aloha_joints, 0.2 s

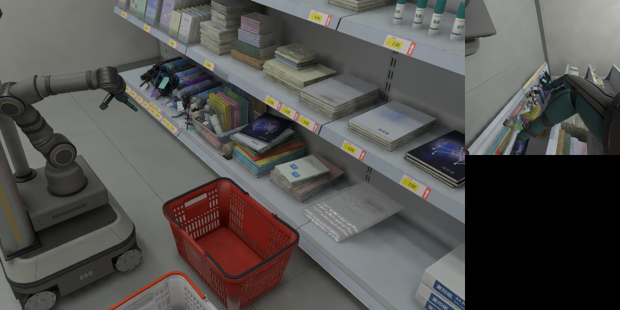R joints -4 -28 -36 107 33 89 -129, 321 -81 674, 56 0 -83, 1 100 1, 61, tips 13 -11 103, 13 89 104, 5 36 63. Torso joints 8. Base. Camera -176 -1413 1378, 48 67 -56, 81 -58 0
[-0.069, -0.482, -0.624, 1.874, 0.574, 1.546, -2.258, 0.75, 0.013, -0.011, 0.103, 0.013, 0.089, 0.104, 0.005, 0.036, 0.063, 0.008, 0.000, 0.000, 0.000]

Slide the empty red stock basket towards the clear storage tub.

[-0.039, -0.393, -0.676, 1.973, 0.628, 1.388, -2.221, 0.75, 0.013, -0.011, 0.103, 0.013, 0.089, 0.104, 0.005, 0.037, 0.062, 0.008, 0.000, 0.000, 0.000]
